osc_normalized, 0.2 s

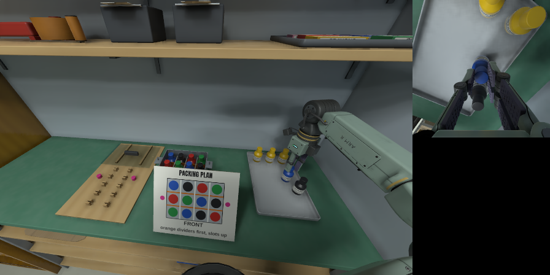R 676 -292 85, 0 0 -100, 51 -86 0, 22. Base. Camera 243 9 527, 80 9 -60, 11 -99 0

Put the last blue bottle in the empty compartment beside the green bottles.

[-0.008, 0.019, 0.175, 0.000, 0.000, 0.000, 0.73, 0.000, 0.000, 0.000]
